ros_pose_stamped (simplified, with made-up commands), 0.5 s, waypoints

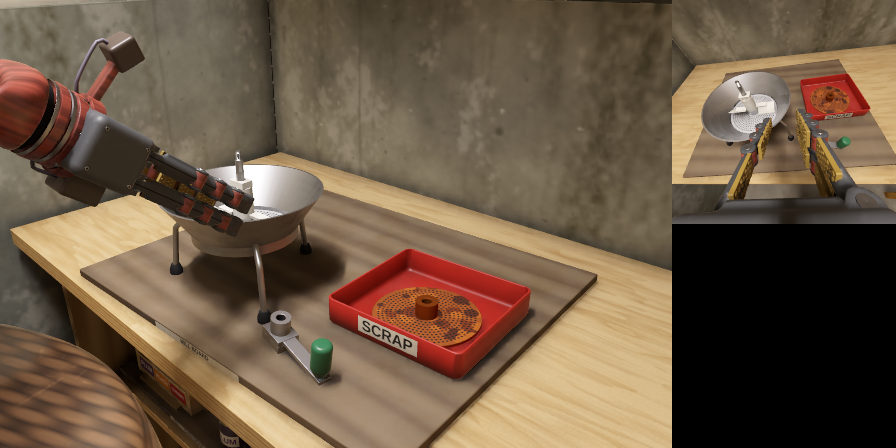R 439 36 180, 76 -24 -60, -36 -93 -8, 40. Camera -39 -300 405, 84 35 -40, 38 -93 -2
pose: {position: {x: 0.4388, y: 0.0364, z: 0.1798}, orientation: {x: 0.877, y: -0.181, z: 0.442, w: 0.047}}
gripper: {position: 0.0395}

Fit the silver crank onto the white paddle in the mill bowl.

pose: {position: {x: 0.4083, y: -0.0183, z: 0.1054}, orientation: {x: 0.878, y: -0.233, z: 0.416, w: 0.023}}
